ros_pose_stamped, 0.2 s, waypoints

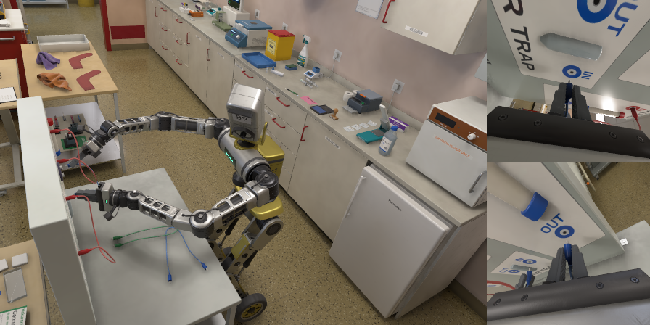R 725 -222 252, 81 33 -49, 5 -87 -50, 12. L 716 -47 229, 88 -47 0, 0 0 100, 12. Base. Camera 682 1064 1168, -42 -69 -59, -89 44 11
right_pose: {position: {x: 0.7253, y: -0.2217, z: 0.2517}, orientation: {x: -0.858, y: 0.095, z: -0.443, w: 0.241}}
right_gripper: {position: 0.0123}
left_pose: {position: {x: 0.7161, y: -0.0468, z: 0.2285}, orientation: {x: 0.607, y: 0.366, z: 0.364, w: 0.604}}
left_gripper: {position: 0.0120}
base: {forward: 0.0000, left: 0.0000, turn_left: 0.000}

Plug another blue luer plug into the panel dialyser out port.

right_pose: {position: {x: 0.7286, y: -0.2203, z: 0.2516}, orientation: {x: -0.858, y: 0.096, z: -0.443, w: 0.242}}
right_gripper: {position: 0.0000}
left_pose: {position: {x: 0.7191, y: -0.0464, z: 0.2301}, orientation: {x: 0.607, y: 0.365, z: 0.365, w: 0.604}}
left_gripper: {position: 0.0000}
base: {forward: -0.0001, left: 0.0000, turn_left: 0.000}
